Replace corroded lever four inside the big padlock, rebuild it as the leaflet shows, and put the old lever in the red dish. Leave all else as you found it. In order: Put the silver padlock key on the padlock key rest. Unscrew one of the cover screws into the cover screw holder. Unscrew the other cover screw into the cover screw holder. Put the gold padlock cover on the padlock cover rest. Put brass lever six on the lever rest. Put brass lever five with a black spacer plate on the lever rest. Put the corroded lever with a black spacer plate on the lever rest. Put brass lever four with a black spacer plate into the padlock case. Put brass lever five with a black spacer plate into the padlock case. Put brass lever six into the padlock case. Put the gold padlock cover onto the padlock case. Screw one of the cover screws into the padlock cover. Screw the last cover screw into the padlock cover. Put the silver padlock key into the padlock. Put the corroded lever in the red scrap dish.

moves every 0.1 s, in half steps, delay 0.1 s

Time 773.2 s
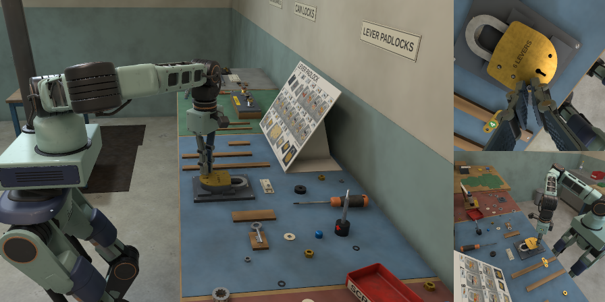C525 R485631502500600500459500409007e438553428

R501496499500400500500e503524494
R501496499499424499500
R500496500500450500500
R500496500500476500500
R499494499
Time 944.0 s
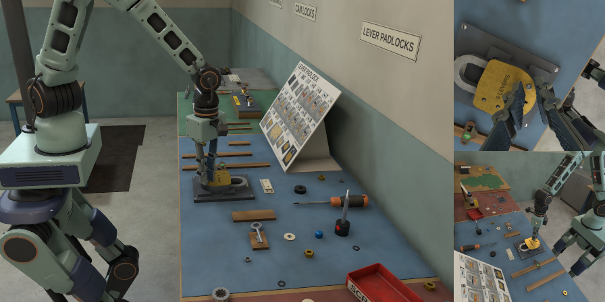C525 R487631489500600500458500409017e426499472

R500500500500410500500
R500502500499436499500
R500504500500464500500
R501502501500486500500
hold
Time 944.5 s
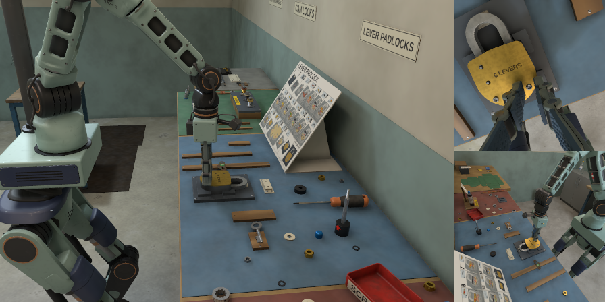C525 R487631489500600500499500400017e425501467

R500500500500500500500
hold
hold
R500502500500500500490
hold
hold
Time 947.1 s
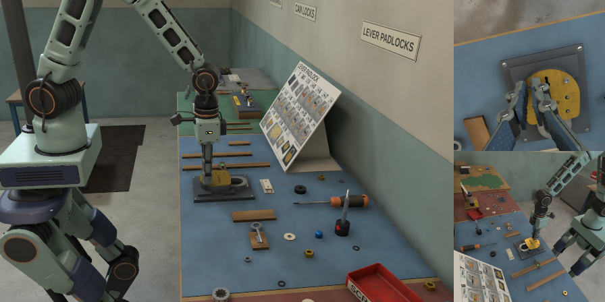C525 R487631489500600500502500600008e427496493

R500498500501608499500
R500498500501608499500
R500500500500606500500
R500500500500606500500
R500500500500608500500
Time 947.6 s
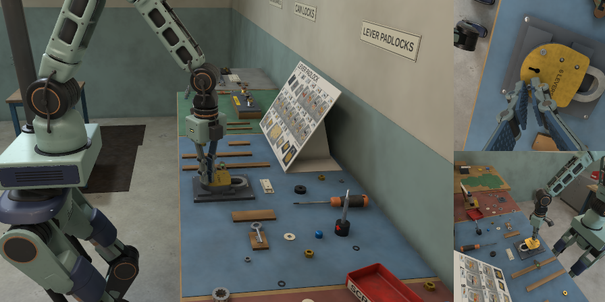C525 R487631489500600500587500550008e428496499

R500500500500608500500
R500500500500608500500
R500500500500608500500e501502518
R499500501500608500500
R499500501500606500500
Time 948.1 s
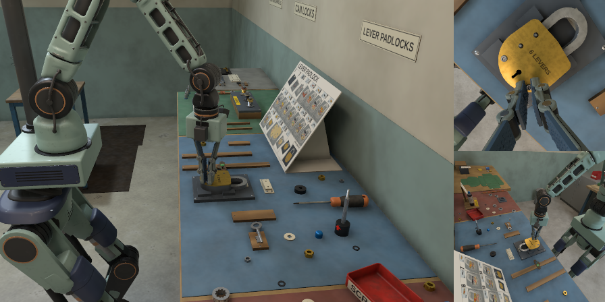C525 R487631489500600500587500451008e429497506

R499500501500606500500
R499500501500606500500
R499500501500608500500
R499500501500592500500
R499500501500564500500
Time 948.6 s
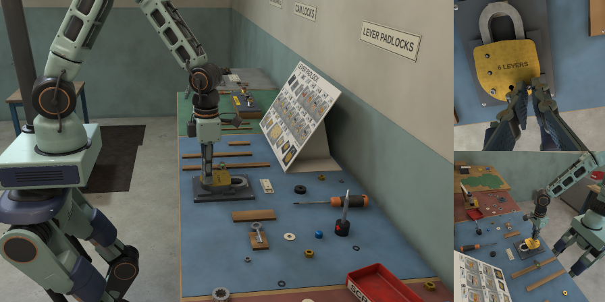C525 R487631489500600500505499400008e429498513

R500500500500536500500
hold
hold
R500500500500500500500
hold
R500500500500500500509
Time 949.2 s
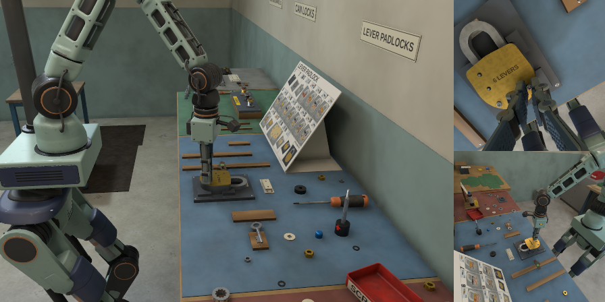C525 R487631489500600499482499402008e430499515

hold
hold
hold
R500498500
R500490500
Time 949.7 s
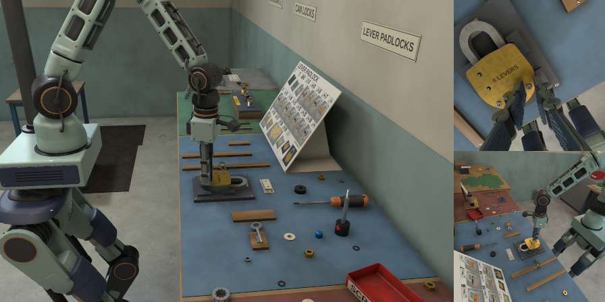C525 R487631489500600499482499402017e429499515

R500488500
hold
hold
R500500500
hold
R503500497500486500523
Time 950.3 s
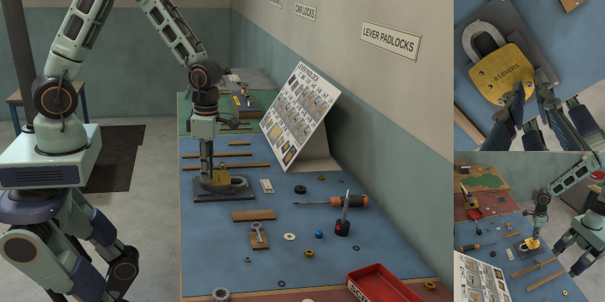C525 R487629489500600499483499401017e428498515

R507500490500464500500
R514500483500438500500
R520498478500412500500
R522500473500398500500
R523500472500394500500
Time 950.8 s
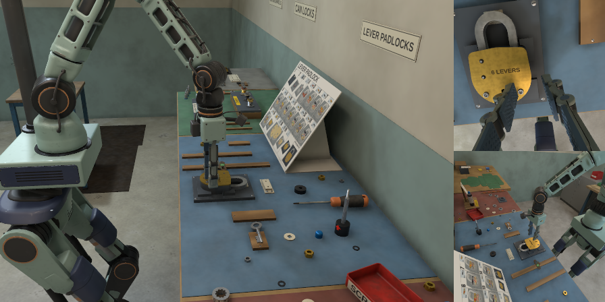C525 R491629484500600500546500411040e431499508

R523500472500394500500
R524498471500392500500
R523498472499392499500
R523500472499392499500
R523500472500394500500
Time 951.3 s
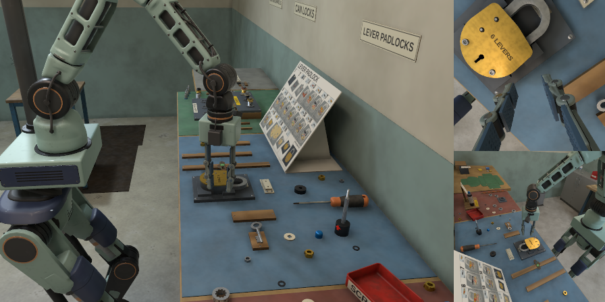C525 R497629476500600499600500493040e435500498

R523500472500394500500
R523500472500394500500
R523498472500394500500
R523500472500394500500
R522500473500394500500e505512453
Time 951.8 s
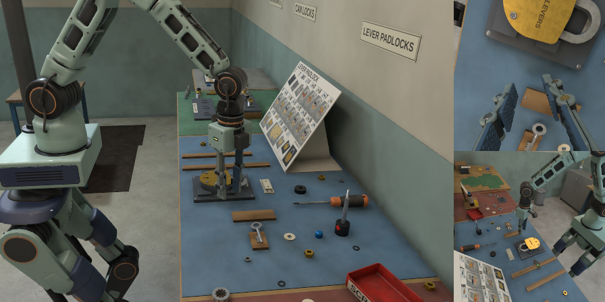C525 R503629469499600500559500581040e438503487

R523500472496394501500
R523500472490396507500
R522500473480400514500
R520500472466406522500
R522500473454408525500
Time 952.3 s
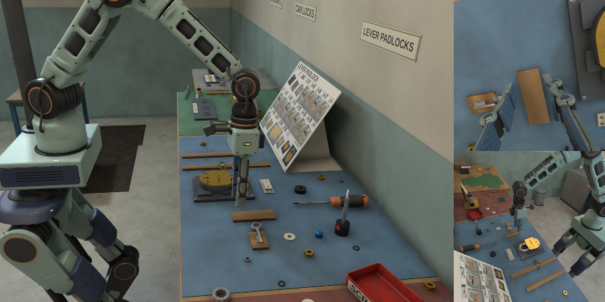C525 R509629461494598483465514593040e443508483

R524500471450408526500
R523498469452410525500
R523498472452408525500
R522500473450408523500
R522506476450410523500
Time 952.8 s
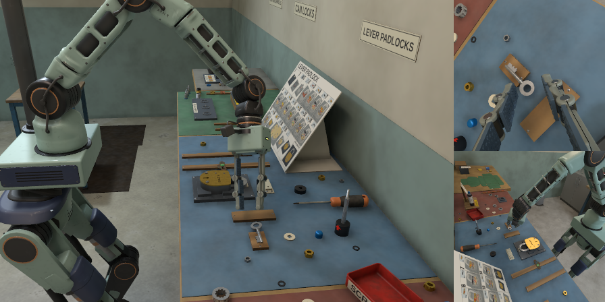C525 R516629453507579439405524520040e448511497

R514518483463432519500
R507532493483468508500
R501530496496492501500
R500514497
hold
